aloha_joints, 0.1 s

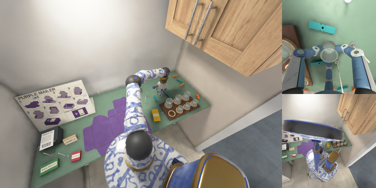R joints 42 84 -70 70 77 74 -50, 220 -557 824, 0 0 -100, 51 -86 0, 40, tips 0 -27 146, 24 14 146, -25 15 146. Torso joints 572. Base. Head -54 50. Camera -15 88 1592, 38 -52 -77, -81 -59 0
[0.732, 1.458, -1.223, 1.220, 1.335, 1.290, -0.867, 0.28, 0.000, -0.027, 0.146, 0.024, 0.014, 0.146, -0.025, 0.015, 0.146, 0.572, 0.000, 0.000, 0.000, -0.942, 0.872]

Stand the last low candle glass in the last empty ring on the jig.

[0.730, 1.448, -1.226, 1.222, 1.328, 1.296, -0.867, 0.18, 0.000, -0.016, 0.143, 0.010, 0.006, 0.141, -0.013, 0.007, 0.142, 0.572, 0.000, 0.000, 0.000, -0.942, 0.872]
